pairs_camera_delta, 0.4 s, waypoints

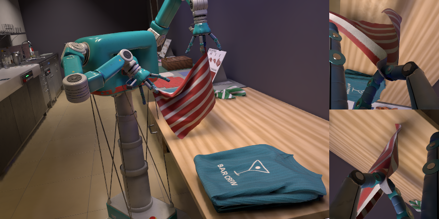R -37 -86 1393, 71 69 16, 5 -27 96, 0, tips 0 -7 121, 83 0 119, 0 4 119, -76 0 122. L 185 -277 1395, 14 96 24, 30 -27 92, 0, tips 0 3 118, 83 0 119, 0 -5 120, -75 0 122. Base. Camera 1357, -11 -95 -29

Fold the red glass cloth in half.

R: position x=-14 y=-45 z=+21 rotation rx=-0.6 ry=-8.6 rz=+7.4 thumb thumb_x=+0 thumb_y=+23 thumb_z=-19 index index_x=+2 index_y=+0 index_z=-2 middle middle_x=+0 middle_y=-30 middle_z=-29 ring ring_x=+0 ring_y=+0 ring_z=+0 | L: position x=+35 y=+20 z=+45 rotation rx=+1.0 ry=-5.2 rz=+0.0 thumb thumb_x=+0 thumb_y=-18 thumb_z=-15 index index_x=+2 index_y=+0 index_z=-2 middle middle_x=+0 middle_y=+30 middle_z=-29 ring ring_x=-1 ring_y=+0 ring_z=+0 | base forward=+0 left=+0 turn_left=+0.0
